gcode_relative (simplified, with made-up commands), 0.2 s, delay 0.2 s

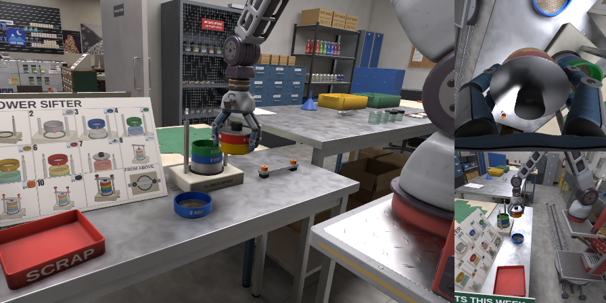R 767 32 158, 0 0 -100, 83 56 0, 87, tips 19 -53 148, 18 50 147, -18 50 147, -18 -53 146. Base. Camera 114 541 382, 77 -57 -29, -58 -81 6

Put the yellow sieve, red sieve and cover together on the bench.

G91 G1 X-18.4 Y-18.4 Z-35.2 A-0.1 B0.2 C5.0 S72.6
